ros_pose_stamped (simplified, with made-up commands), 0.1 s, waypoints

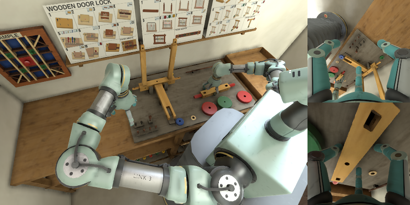R 382 -479 845, 1 -15 -99, 91 -41 7, 85, tips 0 -51 146, 43 25 146, -43 25 146. L 473 227 1169, 0 0 -100, 71 70 0, 100, tips 0 58 147, 50 -29 147, -50 -29 147. Base. Camera 133 383 1780, 40 -39 -83, -68 -73 2
right_pose: {position: {x: 0.3820, y: -0.4795, z: 0.8447}, orientation: {x: 0.837, y: 0.541, z: -0.037, w: 0.066}}
right_gripper: {position: 0.0846}
right_thumb: {thumb_x: 0.0000, thumb_y: -0.0514, thumb_z: 0.1463}
right_index: {index_x: 0.0429, index_y: 0.0248, index_z: 0.1464}
right_middle: {middle_x: -0.0432, middle_y: 0.0251, middle_z: 0.1461}
left_pose: {position: {x: 0.4730, y: 0.2267, z: 1.1687}, orientation: {x: -0.384, y: -0.923, z: -0.001, w: 0.002}}
left_gripper: {position: 0.1000}
left_thumb: {thumb_x: 0.0000, thumb_y: 0.0584, thumb_z: 0.1466}
left_index: {index_x: 0.0502, index_y: -0.0288, index_z: 0.1470}
left_middle: {middle_x: -0.0502, middle_y: -0.0287, middle_z: 0.1470}
base: {forward: 0.0000, left: 0.0000, turn_left: 0.000}

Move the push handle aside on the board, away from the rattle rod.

right_pose: {position: {x: 0.3820, y: -0.4795, z: 0.8747}, orientation: {x: 0.837, y: 0.542, z: -0.030, w: 0.063}}
right_gripper: {position: 0.0762}
right_thumb: {thumb_x: 0.0000, thumb_y: -0.0510, thumb_z: 0.1463}
right_index: {index_x: 0.0359, index_y: 0.0208, index_z: 0.1464}
right_middle: {middle_x: -0.0362, middle_y: 0.0211, middle_z: 0.1461}
left_pose: {position: {x: 0.4728, y: 0.2269, z: 1.1688}, orientation: {x: -0.384, y: -0.923, z: -0.001, w: 0.002}}
left_gripper: {position: 0.1011}
left_thumb: {thumb_x: 0.0000, thumb_y: 0.0589, thumb_z: 0.1466}
left_index: {index_x: 0.0505, index_y: -0.0289, index_z: 0.1470}
left_middle: {middle_x: -0.0505, middle_y: -0.0289, middle_z: 0.1470}
base: {forward: 0.0000, left: -0.0001, turn_left: 0.001}
